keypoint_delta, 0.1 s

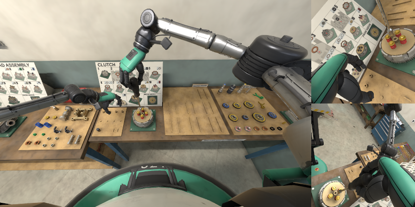R -87 295 342, 1 100 0, -80 0 -59, 23, tips 15 30 124, 21 67 125, 4 69 125, -13 62 122, -27 64 110. L -239 485 355, 0 100 -2, -56 -1 -83, 60, tips 15 -9 124, 23 -84 126, 6 -84 125, -10 -41 66, -21 -39 59. Base. Head -3 51. Camera 598, 0 78 62, 100 0 0

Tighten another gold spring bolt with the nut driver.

R488499500486501494515500506t503531486i499480493m501488495r500500500 L500500500498500496503500503t500500500i500500500m500500500r500500500l500500500 B500500500 E500499
